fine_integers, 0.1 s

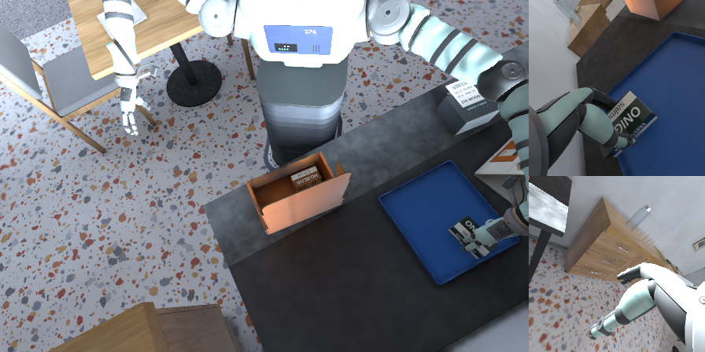R 370 -472 931, 9 -1 -100, 99 -9 9, 81, tips 13 -10 103, 18 89 104, 4 90 105. L 584 512 855, -9 10 -99, -67 73 14, 50, tips 13 -10 105, 17 -72 106, 3 -72 105. Base. Camera 804 96 1682, -35 -17 -92, -17 98 -12
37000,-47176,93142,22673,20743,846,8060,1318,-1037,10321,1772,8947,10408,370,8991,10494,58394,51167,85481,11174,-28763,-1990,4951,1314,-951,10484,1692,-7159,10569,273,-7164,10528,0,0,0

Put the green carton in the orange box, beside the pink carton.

36943,-47208,93147,22679,20743,865,8060,1325,-1062,10314,1768,8944,10409,369,8964,10470,56838,49022,89634,11618,-28554,-1969,3495,1363,-3198,10036,1695,-5556,10368,377,-6113,10328,-1,13,0
